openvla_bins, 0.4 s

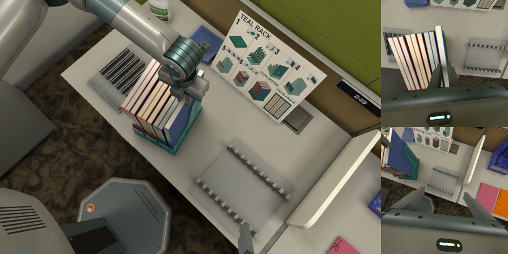R 173 253 543, 14 -10 99, 85 52 -7, 128. L -18 -86 813, -1 24 97, 87 48 -12, 18. Camera 1139, 0 -27 -96

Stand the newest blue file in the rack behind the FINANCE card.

128 128 128 128 128 128 255 130 136 149 130 128 130 0
